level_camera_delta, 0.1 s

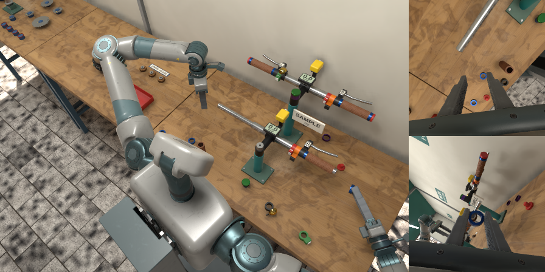R 449 1119 500, -23 -15 96, 29 93 22, 33. L -98 1020 889, 0 100 0, 9 0 -100, 44. Base. Camera 1279, -8 82 57, 100 9 0

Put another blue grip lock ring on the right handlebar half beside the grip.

R492494535500508513468 L500500500500500500500 B500500500
